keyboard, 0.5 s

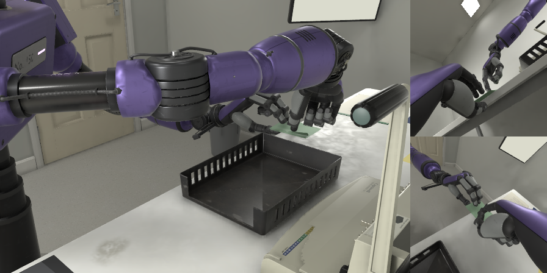R 280 524 1200, -17 98 -3, 30 8 95, 0, tips 57 136 165, 50 192 212, 9 70 112, -17 66 102, -39 66 95. L 249 543 1375, 80 31 -52, -26 95 17, 28, tips 27 -55 218, 41 -110 219, 11 -109 219, -17 -70 115, -37 -68 104. Camera 1306, -1 39 92, 100 2 0

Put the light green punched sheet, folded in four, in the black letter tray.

L> x15 thumb 0 -5 0 index 0 6 0 middle 0 6 0
